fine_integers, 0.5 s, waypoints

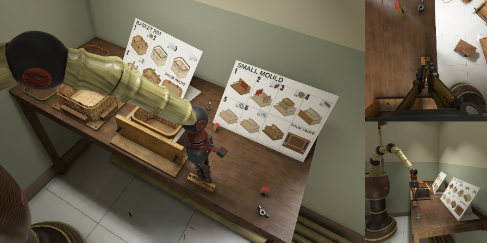R 804 -208 55, 16 -24 -96, -83 -56 0, 2. Base. Camera 474 -556 869, 34 57 -75, 89 -45 6
80438,-20796,5549,26338,-14018,3881,182,0,0,0

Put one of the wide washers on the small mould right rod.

73362,-13250,9945,26205,-14070,3870,1,2,-3,0
